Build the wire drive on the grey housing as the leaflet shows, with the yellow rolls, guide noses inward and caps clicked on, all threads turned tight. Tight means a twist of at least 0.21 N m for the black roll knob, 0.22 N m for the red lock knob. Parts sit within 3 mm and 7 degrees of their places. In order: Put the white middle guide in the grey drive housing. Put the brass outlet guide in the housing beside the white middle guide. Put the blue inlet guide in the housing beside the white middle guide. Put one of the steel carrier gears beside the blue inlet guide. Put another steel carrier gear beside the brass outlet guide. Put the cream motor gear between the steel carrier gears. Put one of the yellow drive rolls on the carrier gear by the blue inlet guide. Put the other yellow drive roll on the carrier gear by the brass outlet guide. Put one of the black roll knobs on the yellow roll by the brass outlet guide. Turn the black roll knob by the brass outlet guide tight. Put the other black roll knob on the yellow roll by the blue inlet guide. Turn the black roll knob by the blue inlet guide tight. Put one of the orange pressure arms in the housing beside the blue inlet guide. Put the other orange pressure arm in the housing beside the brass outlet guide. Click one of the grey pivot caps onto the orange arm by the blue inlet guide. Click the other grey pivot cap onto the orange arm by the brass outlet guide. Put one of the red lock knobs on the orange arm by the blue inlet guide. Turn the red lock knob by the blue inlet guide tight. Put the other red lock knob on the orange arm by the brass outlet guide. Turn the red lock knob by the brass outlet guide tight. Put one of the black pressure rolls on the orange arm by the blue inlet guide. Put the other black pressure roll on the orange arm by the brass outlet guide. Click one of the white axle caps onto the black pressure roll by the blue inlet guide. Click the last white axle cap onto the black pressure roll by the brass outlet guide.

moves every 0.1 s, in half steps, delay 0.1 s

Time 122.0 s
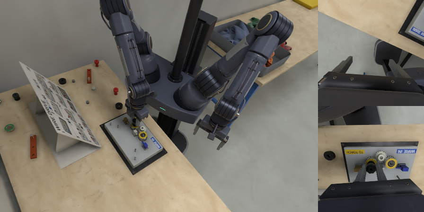C550 R501718401500600500558500419027e474598443 L581705374500600500418500557110e609588419

R499502502499612502500
R499502504500612500500e549488502
R499502504500612500500
R499502504500612500500
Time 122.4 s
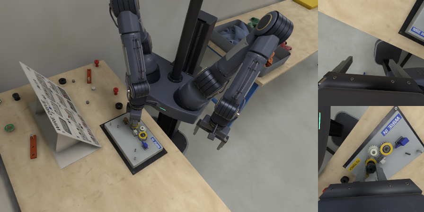C550 R501718401500600500483500401027e483596443 L581705374500600500418500557110e609588419

R499502504500614500500
R499502504500612500500
R499502504500612500500
R501502504500612500500
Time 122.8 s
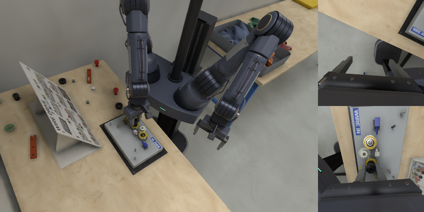C550 R500718400500600500417500444027e492594444 L581705374500600500418500557110e609588419

R501502504500610500500
R501502504500612500500
R501502504500612500500e556504500
R501502504500614500500
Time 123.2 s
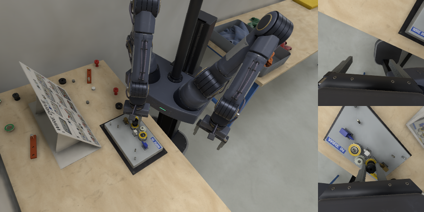C550 R500718400500600500402500519027e501594444 L581705374500600500418500557110e609588419

R501502504500612500500
R501502504500612500500
R501502504500610500500
R501502504500612500500
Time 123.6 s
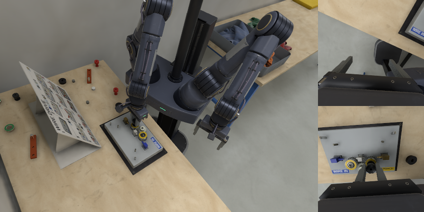C550 R500718400500600500445500584027e512595444 L581705374500600500418500557110e609588419

R503502505500606500500
R503502503500566500500
R501502502501528498500
hold
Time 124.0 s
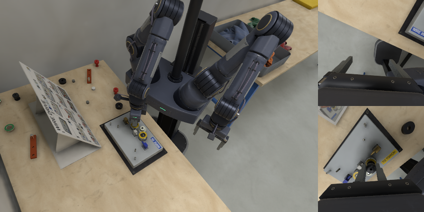C550 R500718401500600500511500599027e521598444 L581705374500600500418500557110e609588419

hold
R499498502500500500500
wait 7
R499500502500500500510
R501500502500494500500
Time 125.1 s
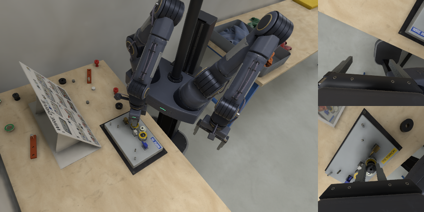C550 R500718401500600500513500599027e521598444 L581705374500600500418500557110e609588419

R501502502500480500500
R501502502500442500500
R501500504500406500500
R499498504500386500500
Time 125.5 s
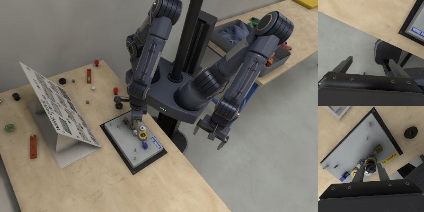C550 R501718400500600500486500599037e519597444 L581705374500600500418500557110e609588419

R499498504500382500500
R499500502500384500500
R499500502500382500500
R499498502500382500500
